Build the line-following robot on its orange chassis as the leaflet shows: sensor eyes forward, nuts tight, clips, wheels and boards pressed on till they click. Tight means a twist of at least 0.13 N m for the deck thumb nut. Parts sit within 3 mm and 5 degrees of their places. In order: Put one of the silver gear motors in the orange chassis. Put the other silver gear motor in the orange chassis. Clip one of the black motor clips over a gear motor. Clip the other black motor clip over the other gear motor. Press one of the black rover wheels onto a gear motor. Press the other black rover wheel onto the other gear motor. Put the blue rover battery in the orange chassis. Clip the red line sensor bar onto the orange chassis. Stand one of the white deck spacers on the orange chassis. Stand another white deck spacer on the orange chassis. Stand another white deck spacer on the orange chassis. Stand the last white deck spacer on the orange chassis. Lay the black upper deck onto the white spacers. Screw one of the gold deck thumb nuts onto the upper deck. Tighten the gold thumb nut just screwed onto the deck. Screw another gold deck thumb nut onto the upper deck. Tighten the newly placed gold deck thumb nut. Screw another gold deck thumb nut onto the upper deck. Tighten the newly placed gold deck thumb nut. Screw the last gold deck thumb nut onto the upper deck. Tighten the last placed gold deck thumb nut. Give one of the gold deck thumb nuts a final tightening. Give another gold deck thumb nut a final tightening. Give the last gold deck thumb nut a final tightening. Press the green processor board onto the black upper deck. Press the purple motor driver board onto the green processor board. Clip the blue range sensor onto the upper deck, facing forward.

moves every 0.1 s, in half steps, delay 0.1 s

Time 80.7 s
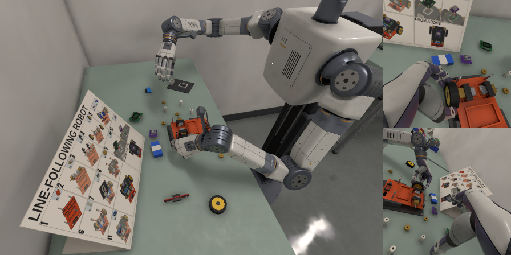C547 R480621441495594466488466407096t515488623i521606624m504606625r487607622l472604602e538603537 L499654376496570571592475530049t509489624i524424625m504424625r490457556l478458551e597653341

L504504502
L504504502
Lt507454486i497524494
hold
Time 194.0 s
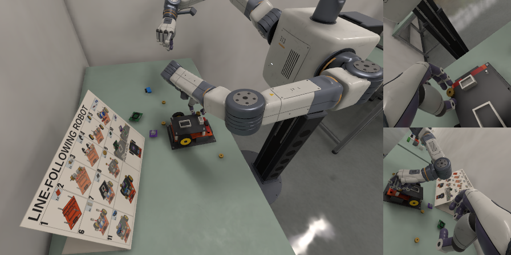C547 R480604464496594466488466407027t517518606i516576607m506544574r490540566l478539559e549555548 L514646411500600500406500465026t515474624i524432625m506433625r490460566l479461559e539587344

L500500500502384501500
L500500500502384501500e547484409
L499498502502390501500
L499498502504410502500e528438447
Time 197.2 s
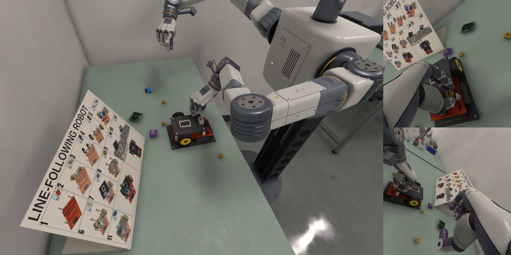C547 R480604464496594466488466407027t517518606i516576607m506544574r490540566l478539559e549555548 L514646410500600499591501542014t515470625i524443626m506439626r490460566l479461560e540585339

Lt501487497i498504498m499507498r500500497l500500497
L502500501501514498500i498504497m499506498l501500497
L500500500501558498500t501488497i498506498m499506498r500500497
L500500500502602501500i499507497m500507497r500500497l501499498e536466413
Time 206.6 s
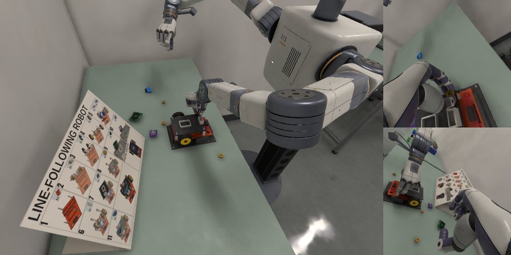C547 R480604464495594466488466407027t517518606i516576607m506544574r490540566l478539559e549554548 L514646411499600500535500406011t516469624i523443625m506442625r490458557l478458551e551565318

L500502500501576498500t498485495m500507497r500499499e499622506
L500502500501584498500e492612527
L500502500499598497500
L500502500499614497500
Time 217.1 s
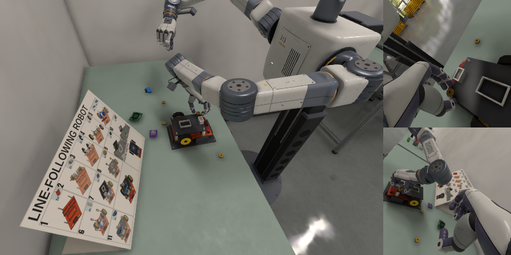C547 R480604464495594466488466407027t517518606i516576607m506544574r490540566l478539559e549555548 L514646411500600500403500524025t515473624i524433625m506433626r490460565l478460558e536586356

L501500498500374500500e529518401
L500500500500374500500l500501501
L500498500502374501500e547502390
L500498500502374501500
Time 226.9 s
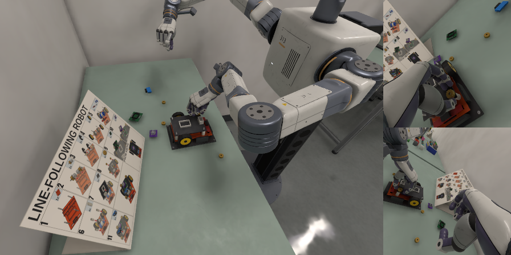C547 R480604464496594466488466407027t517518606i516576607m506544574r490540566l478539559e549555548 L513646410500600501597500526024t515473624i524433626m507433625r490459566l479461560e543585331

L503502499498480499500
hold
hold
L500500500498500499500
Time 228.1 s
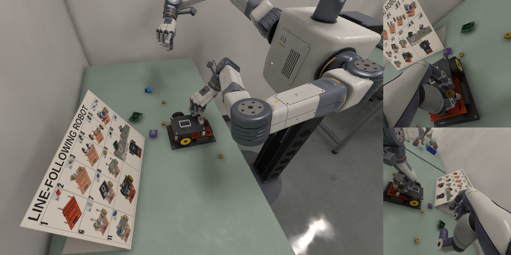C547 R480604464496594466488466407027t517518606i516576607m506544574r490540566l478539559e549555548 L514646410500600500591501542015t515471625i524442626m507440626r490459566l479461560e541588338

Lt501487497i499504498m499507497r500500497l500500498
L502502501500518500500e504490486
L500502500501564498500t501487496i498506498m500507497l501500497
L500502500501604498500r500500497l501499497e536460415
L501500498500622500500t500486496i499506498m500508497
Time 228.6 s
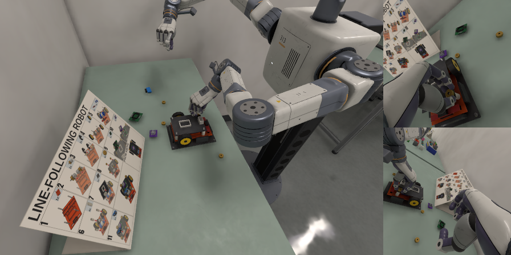C547 R480604464496594466488466407027t517518606i516576607m506544574r490540566l478539559e549555548 L514647411500600499597500524011t516468624i524443625m506441625r490460563l479461557e542586334

L501500498502620501500t500485495i499507497r500500497l500500498e547458418
L500500500502606501500t500483494i499508497m499509497r500499497l500500498
Re501498498 L500502500503592499500i498508497l500500498e519440471
L500502500503582499500r500499497l500499498
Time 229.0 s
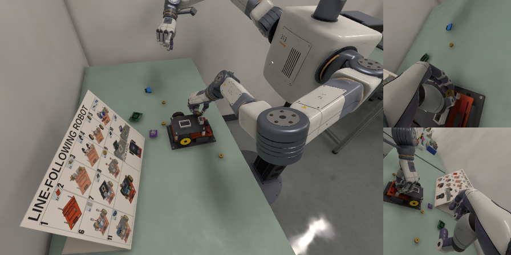C547 R480603464495594466488466407027t517518606i516576607m506544574r490540566l478539559e549554548 L514647411500600499583499445011t516468624i524443625m506441625r490459560l479460554e551577318

L498500499502568501500m500509496l500499498e501438507
L498500499500558500500
L496500500500556500500t499484494r500499499l500499499e494496508
L496500500500556500500e500552491
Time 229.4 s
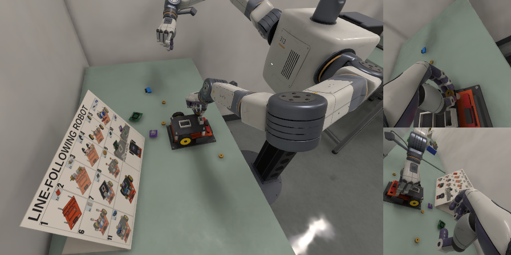C547 R480604464496594466488466407027t517518606i516576607m506544574r490540566l478539559e549555548 L514647411500600499545500411010t517468624i524443625m506442625r490459557l478459552e551565319

L498500499501564498500e504598486
L498500499501574498500e502622501
L498500499501582498500t498483495m500508497r500499499e494616524
L498500499501596498500
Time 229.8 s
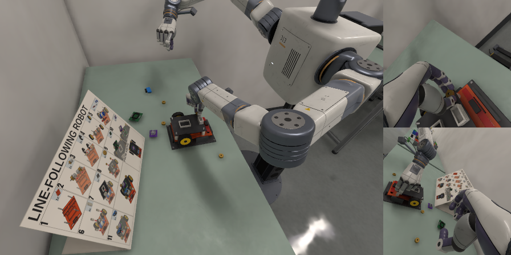C547 R480604464495594466488466407027t517518606i516576607m506544574r490540566l478539559e549554548 L514647411499600499501499400010t517468624i524443625m506442625r490458557l478458551e551581318

L498502499500614500500
L499502502498622499500
L499500502498624499500e450496607
L499500502499626497500e451476614
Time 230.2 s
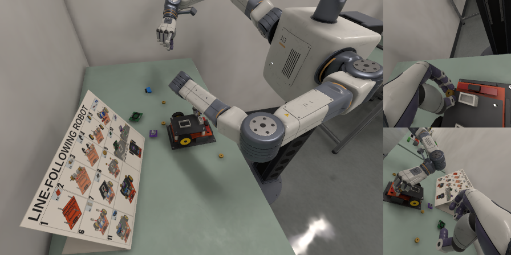C547 R480603464495594466488466407027t517518606i516576607m506544574r490540566l478539559e549554548 L514647410499600500432499426011t517468624i524443625m507442626r490457556l478458551e544591331

L499502502498626499500t497483494m499508496
L499500502498626499500
L501500503498624499500
L500500504496586498500
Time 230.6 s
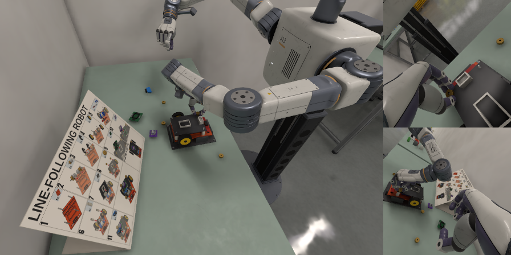C547 R480604464496594466488466407027t517518606i516576607m506544574r490540566l478539559e549555548 L514647410499600501400499506010t516468624i524443625m506442625r490457556l478458551e537588352

L502500505496540500500
hold
hold
Lt498490497i499504499m500506498
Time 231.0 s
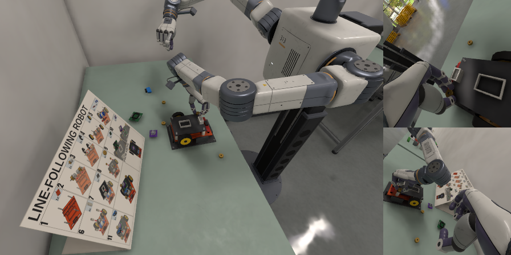C547 R480604464496594466488466407027t517518606i516576607m506544574r490540566l478539559e549555548 L514647410500600500410500544010t516468624i524443625m506441625r490457556l478458551e536586358

Lt500498500i500501500m500501500
L501498503500500500500t500502500i500498500m500498500
Lt500504500i500497500m500496500
Lt499506499i500492499m500492499r500501501l500501501
Lt499506500i500491500r500500503l500500503
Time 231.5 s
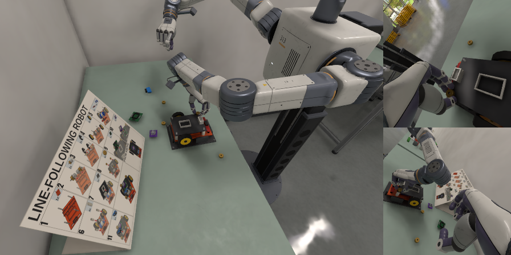C547 R480604464495594466488466407027t517518606i516576607m506544574r490540566l478539559e549555548 L514646410500600500410500544016t516470624i524440626m506439626r490457556l478458551e536586358

Lt499501500i500494500m500496500r500501504l501502505
L500500500i500498500r500502507l501501503
Li500501500l501502504
Lr500501504
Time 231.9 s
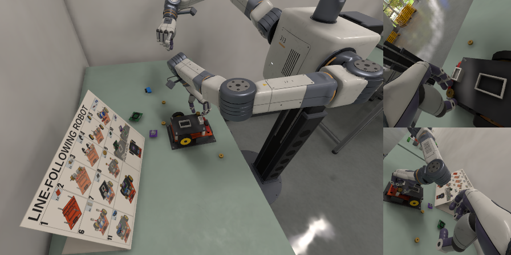C547 R480604464496594466488466407027t517518606i516576607m506544574r490540566l478539559e549555548 L514646410500600500410500544026t515474624i524433625m506433625r490459561l478460556e536586359

L500500500500482500500r500500502
L500500500500440500500r500500502l500500502e506498468
L500502500500402500500e511492441
L501500498500384500500
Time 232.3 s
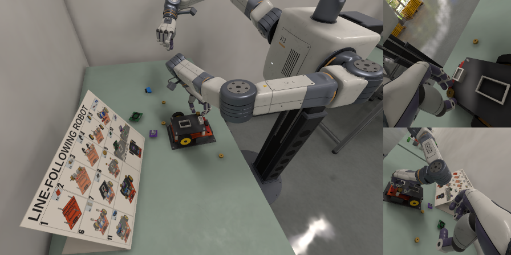C547 R480604464495594466488466407027t517518606i516576607m506544574r490540566l478539559e549555548 L514647411500600500404500527025t515473624i524433625m506433625r490460565l479461558e536587356

L500500500500382500500
L500500500502380501500
L500500500502380501500e543512394
L500498500502380501500
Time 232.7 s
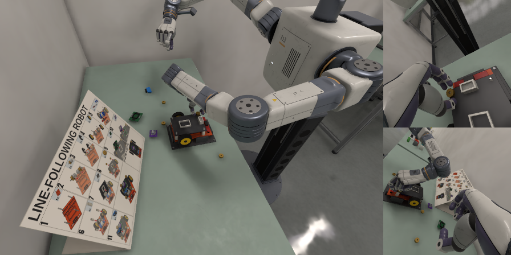C547 R480604464496594466488466407027t517518606i516576607m506544574r490540566l478539559e549554548 L514647411500600499415499447025t515473624i524433625m506433625r490460566l479461559e541589339

L500498500503386499500e548488407
L500498500504394502500
L500498500502402501500
L501498503502412501500
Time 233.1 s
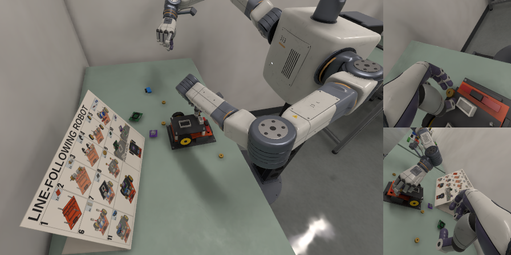C547 R480604464496594466488466407027t517518606i516576607m506544574r490540566l478539559e549555548 L514647410500600499480499402025t515473624i524433625m506433625r490460566l479461559e550587321

L502500501502424501500e516458474
Re500502500 L502500501502432501500e508452488
L502500501502432501500
L502502501500430500500t500501501
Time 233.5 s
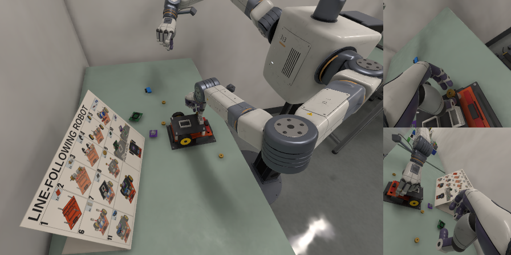C547 R480603464495594466488466407027t517518606i516576607m506544574r490540566l478539559e549554548 L514646411500600499536499407024t515472624i524433625m506433625r490460566l479461559e553579315

L500500500500428500500t500502501
L500500500500422500500t500501500
L500500500499406502500
L499500502499390502500e465546559
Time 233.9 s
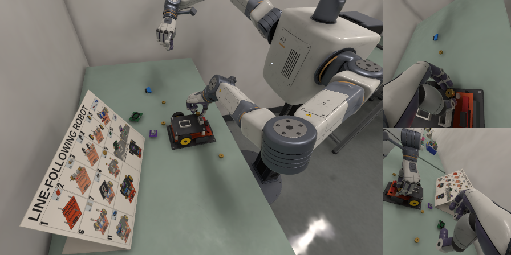C547 R480604464495594466488466407027t517518606i516576607m506544574r490540566l478539559e549555548 L514647410501600500577499436025t515474625i524433625m506433625r490460566l479461559e553582316

L497498501499382502500
L497498501499392502500e457536586
L502500501498432499500
L502500501498474499500t500499500
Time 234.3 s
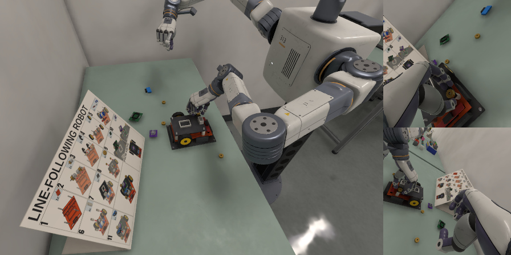C547 R480604464496594466488466407027t517518606i516576607m506544574r490540566l478539559e549555548 L513646410500600501600500509025t515474624i524433625m506433625r490460566l479461559e546591329

L501502498
hold
hold
hold
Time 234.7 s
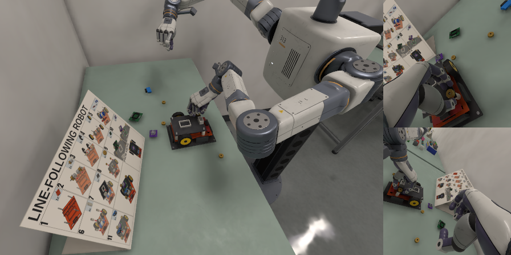C547 R480604464495594466488466407027t517518606i516576607m506544574r490540566l478539559e549555548 L514646410500600500598500521025t515473624i524433625m506433625r490460566l479461559e544592332

Lt500495500i500505500m500505500
hold
Lt500495500i500505500m500506500
Lt500501500i500506500m500506500
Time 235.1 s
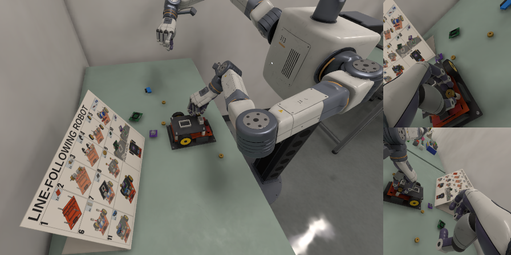C547 R480604464496594466488466407027t517518606i516576607m506544574r490540566l478539559e549555548 L514647411500600500598500521018t515470625i524437626m506436626r490460566l479461559e544592332

Li500505500m500506500
Li500506500m500506500
Lt500492498i499502499m500502498
Lt501483495i498505497m500505496r500500497l500499498
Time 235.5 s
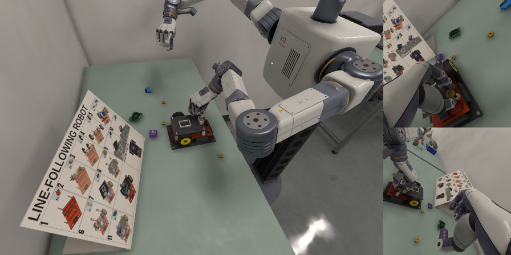C547 R480604464496594466488466407027t517518606i516576607m506544574r490540566l478539559e549555548 L513646410500600500598500521015t515472625i524442626m506442626r490460566l479461559e544592332

Lt502475492i498508496m499508495l501500497
Lt503476492i498510496m499510495r500500497l501499497
L498500499500510500500r500500497l501499498
L498500499500548500500t502479492m500511495r500500497l501500498
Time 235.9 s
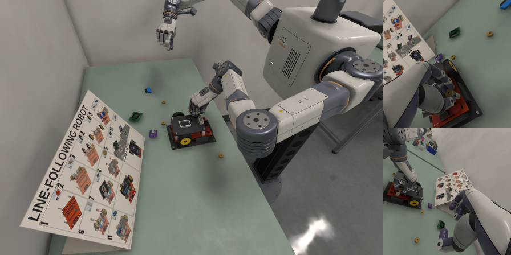C547 R480604464495594466488466407027t517518606i516576607m506544574r490540566l478539559e549555548 L514647411500600500598500520010t515467624i524442625m506441625r490460563l479461557e544592332

L500500500500588500500r500500497l500500498e533464427
L500500500500608500500r500500497l500500498
L499500502502608501500
L501500503503598499500i498510496r500499497l500499498e527448453
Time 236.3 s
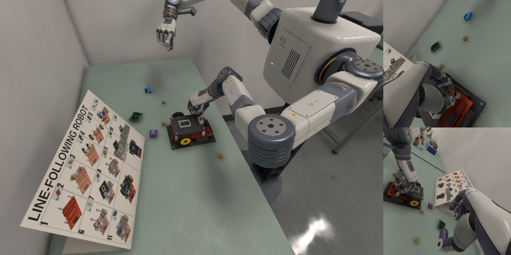C547 R480604464495594466488466407027t517518606i516576607m506544574r490540566l478539559e549555548 L514647410500600499595499470009t517467624i524442625m506442625r491460560l479460554e549586321

L502500501503588499500e512434477
L501500503500580500500
L499500502502572501500t499479493m499509496r499499499l500499499
L499500502502568501500
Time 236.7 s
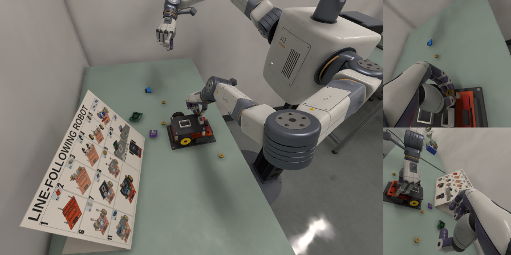C547 R480604464495594466488466407027t517518606i516576607m506544574r490540566l478539559e549555548 L514647410500600499558499418009t517467624i524443625m506442625r491459557l479459552e553575315

L497500501500568500500e495530506
L499500502500572500500t499479492r500499499l500500499e496576509
L499500502501580498500e493598521
L499500502501590498500
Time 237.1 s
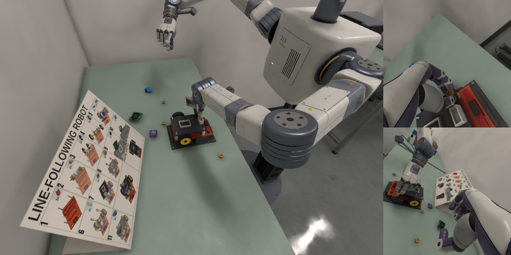C547 R480604464495594466488466407027t517518606i516576607m506544574r490540566l478539559e549555548 L514647410499600499512499401009t517467624i524443625m505443624r490458556l478458551e552579317

L499500502500600500500
L501500503500610500500
L501500503500612500500t497480492r500499500e453506591
L501500503498614499500
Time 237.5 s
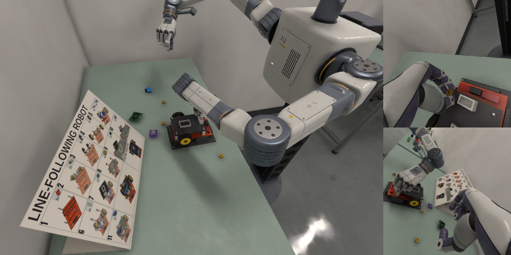C547 R480604464495594466488466407027t517518606i516576607m506544574r490540566l478539559e549555548 L514647410499600500446500416009t517467624i524442625m505443625r490458556l478458551e546590327

L502500501498614499500e456478603
L502498501498598499500
L502498501498556499500
L502500501496520498500
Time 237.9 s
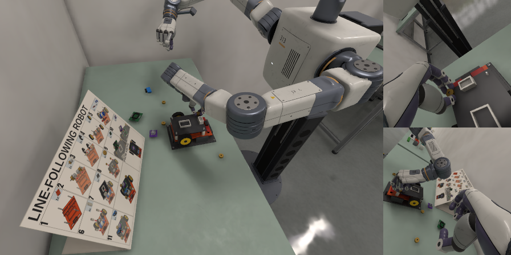C547 R480604464496594466488466407027t517518606i516576607m506544574r490540566l478539559e549554548 L514647410500600501403500476009t517467624i524442625m505443624r490457556l478458551e538587346

hold
hold
Lt495480492i497511496m501507497
R500498500
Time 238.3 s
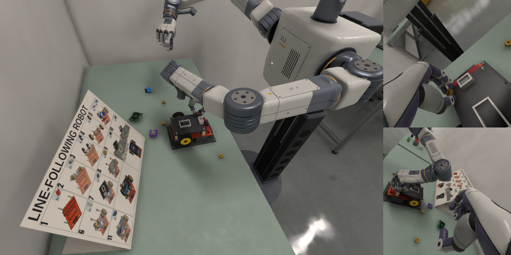C547 R480604464496594466488466407027t517518606i516576607m506544574r490540566l478539559e549555548 L514647410500600500401500485009t517466624i524442625m505443624r490457556l478458551e538587348

R497494492497500503500
R493488482490500507500
R487482470485500509500
R482472461479502513500
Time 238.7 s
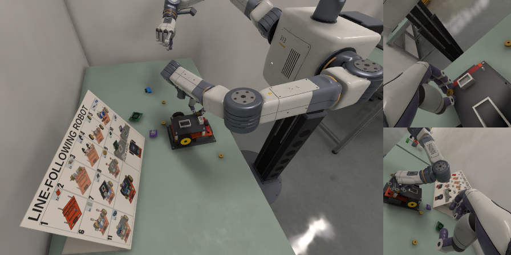C547 R479602462494593463488463408027t517518606i516576607m506544574r490540566l478539559e548555548 L514647411500600500401500485009t516467624i524441625m506443625r490457556l478458551e538587349

R476466454476504515500
R472460450472506518500
R466454448469510521500
R461452450467516520500
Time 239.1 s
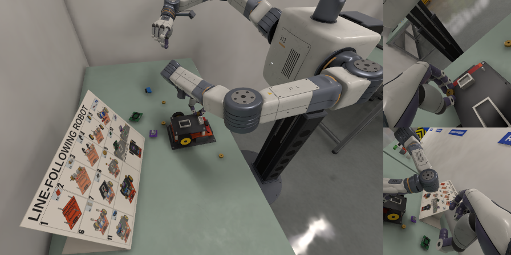C547 R474595452484584449491447416027t517518606i516576607m506544574r490540566l478539559e545557546 L514647411500600500401500485009t516467624i524441625m506443625r490457556l478458551e538587349

R456452456468522518500e484520493
R451456463469526517500e484522493
R446464469473530512500e482526492 Lt495480493i498512496
R445476480480534506500e482532492
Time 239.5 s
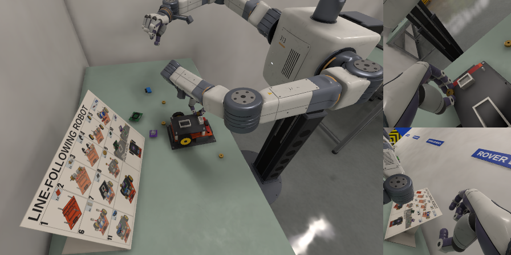C547 R464585442465568435489428431027t517518606i516576607m506544574r490540566l478539559e542561545 L514647411500600500401500485009t516467624i524441625m506443625r490457556l478458551e538588349

R446490489484536502500e482540492
R451510496492536494500e484546493
R457530503499536487500 L500500500
R471548507505530478500e488536492
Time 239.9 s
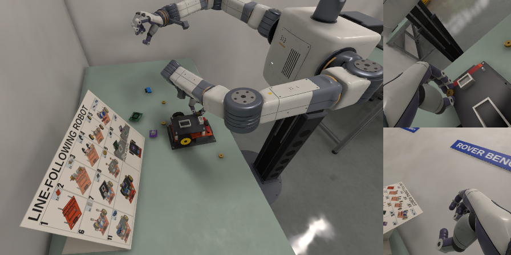C547 R452582439449560439474421444027t517518606i516576607m506544574r490540566l478539559e538568542 L514647410500600500401500485010t514467624i524442625m506443625r490457556l478458551e538587348

R486564507512524473500e492550494 Le500500500
R505576504520514470500e492556492
R521584503525502468500e496558494
R536580498527490468500e497554492
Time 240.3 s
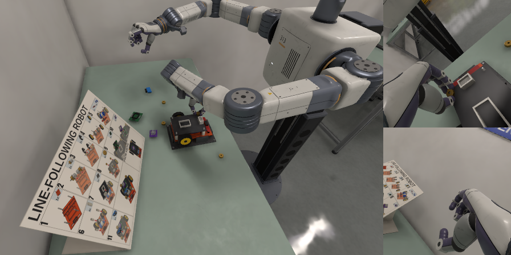C547 R449595441452574454450433445027t517518606i516576607m506544574r490540566l478539559e536578541 L514647410500600500401500485010t514467624i524442625m506443625r490457556l478458551e538588348

R547572497527480473500e499548493
R556562497525472478500e502546495
R558552497521466483500e503546493 Lt498479492
R555540498516464488500e505544494
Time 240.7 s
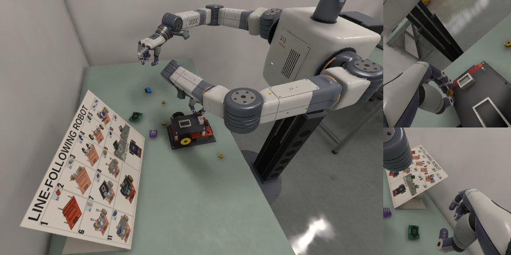C547 R459611441473590465447456428027t517518606i516576607m506544574r490540566l478539559e535588540 L514647410500600500401500484010t514467624i524442625m506443625r490457556l478458551e538588348

R552532501512462492500e502540490
R548524501509464495500e505536494
R544518504506466496500e505532494
R540512505501468498500e507528494
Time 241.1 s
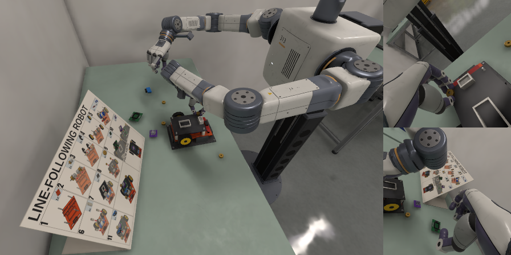C547 R471619441487594468466466413027t517518606i516576607m506544574r490540566l478539559e537597538 L514647410500600500401500484009t514467624i524442625m506443625r490457556l478458551e538588348

R533508504498472499500e506522496
R526506505498478499500e505516498
R520504504500484500500e503516497 Lt499479492
R512502503500490500500
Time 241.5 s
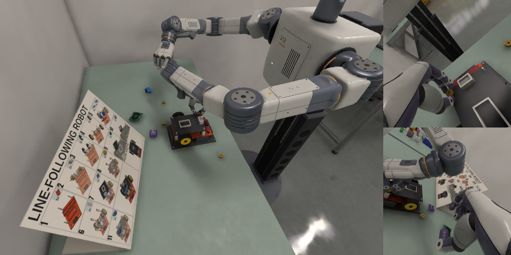C547 R478621442494594467484466407027t517518606i516576607m506544574r490540566l478539559e538602538 L514647410500600500401500484009t514467624i524442625m506443625r490457556l478458551e538588348

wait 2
Lt500480493m500507497
Lt500490497i499505498m500503498
Lt500501500i500499500m500499500
L500498500t499502500i500498500m500498500
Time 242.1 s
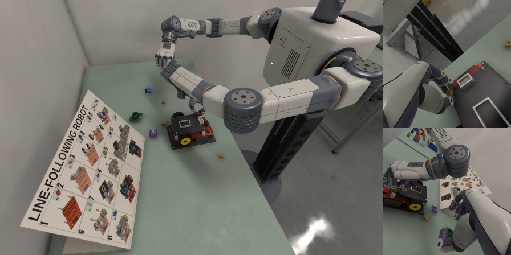C547 R480621443496594466488466407027t517518606i516576607m506544574r490540566l478539559e538603537 L514647411500600500401500485010t515467624i524441625m506442625r490457556l478458551e538588348

Lt499504500i500496500m500496500
Lt500511500i500488500m500487500r500502502l500501502
Lt500511500i499487500m500485500r500501504l500501503
Lt501506500i499491500m500490500r500502507l501503504
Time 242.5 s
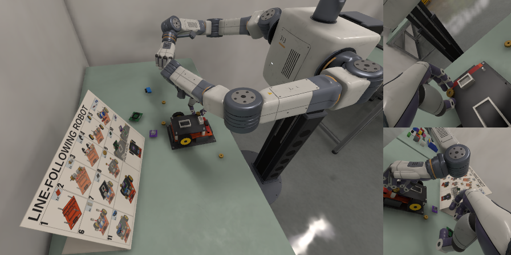C547 R480621443496594466488466407027t517518606i516576607m506544574r490540566l478539559e538603537 L514646411500600500401500485027t514475624i524433626m506433625r490458557l478459552e538587349

Li500497500m500497500l501501505
Lm500501500r500500504
Li500501500r500500502l500500503
Lr500500502
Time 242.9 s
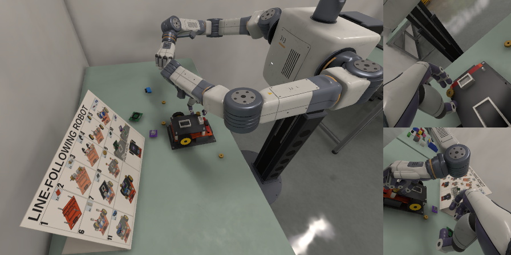C547 R480621443496594466488466407027t517518606i516576607m506544574r490540566l478539559e538603537 L514646411500600500401500485036t515479624i524427626m506428625r490459564l479460557e538587349

Ll500500502
Lr500501502
hold
L501484498
L502458496
L512448479502482501500e510472452
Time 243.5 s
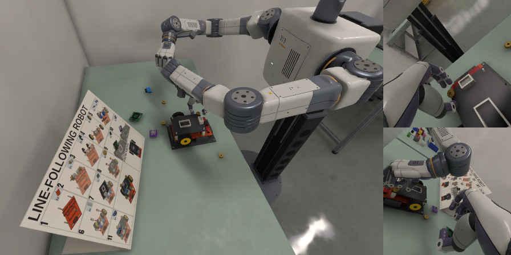C547 R480621443496594466488466407027t517518606i516576607m506544574r490540566l478539559e538603537 L514644410500600500401500485035t515479624i524428626m506428625r490460566l478461559e538587348

L526458450502452501500e527476405
L535482432500432500500e550492373
L535502430500424500500e563504373
L534514438501422498500e572510383
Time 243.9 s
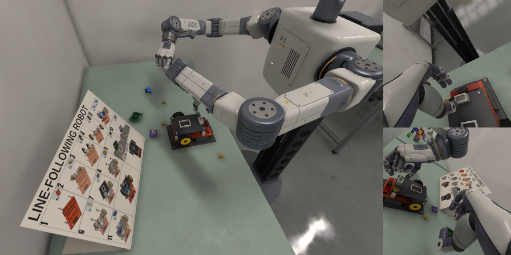C547 R480621443496594466488466407027t517518606i516576607m506544574r490540566l478539559e538603537 L519637400499600500412499452035t515479624i524428626m506428625r490460566l478461559e543583332

L532516444501422498500e579508391
L528516447501422498500e587506399
L527516449500422500500e592498407
R501498498 L528516447500422500500e597496416
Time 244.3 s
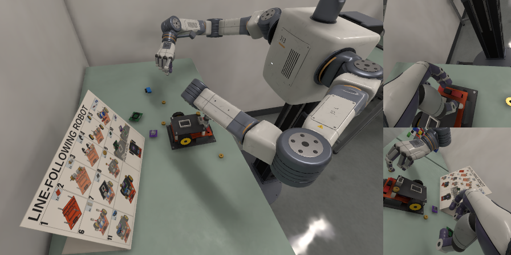C547 R480621443496594466488466407027t517518606i516576607m506544574r490540566l478539559e538603537 L525641389500600500451500413035t515479624i524428626m506428625r490460566l478461559e559584309

L528516447502422501500e598492428
L531518446502422501500
L531518441500422500500
L533528440500426500500
